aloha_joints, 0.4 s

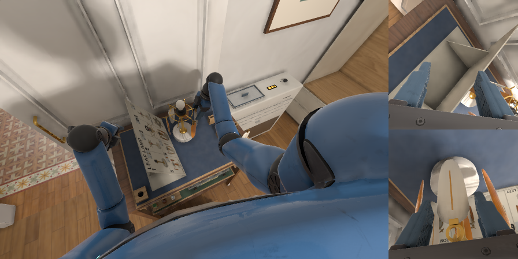R joints 15 31 74 25 -108 -94, 601 -260 1058, 2 40 -91, -100 5 0, 60. L joints -10 11 131 0 -109 -127, 524 136 1199, 54 -10 -84, 55 -71 44, 64. Torso joints 845. Base. Camera 94 -28 1757, 50 -22 -84, -40 -92 0
[-0.179, 0.188, 2.289, -0.002, -1.898, -2.218, 0.68, 0.254, 0.534, 1.300, 0.431, -1.892, -1.648, 0.64, 0.845, 0.000, 0.000, 0.000]

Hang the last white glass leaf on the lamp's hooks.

[-0.180, 0.188, 2.290, -0.003, -1.900, -2.218, 0.68, 0.304, 0.432, 1.610, 0.371, -1.898, -1.608, 0.64, 0.845, 0.000, 0.000, 0.000]
